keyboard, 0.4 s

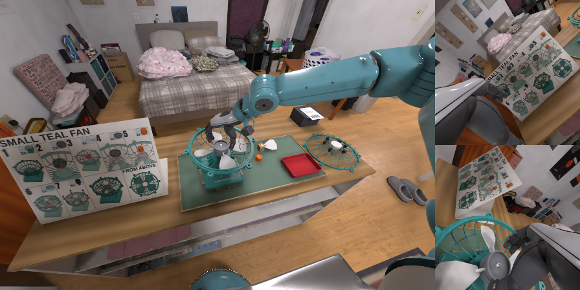R 13 359 364, 0 100 -1, -86 1 50, 65, tips 15 7 124, 24 87 126, 6 87 125. L -467 230 25, 0 100 0, 25 0 -97, 96, tips 15 12 123, 21 -106 124, 4 -106 125. Base. Head -14 46. Camera 547, 0 72 70, 100 0 0

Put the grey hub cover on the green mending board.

R> f8
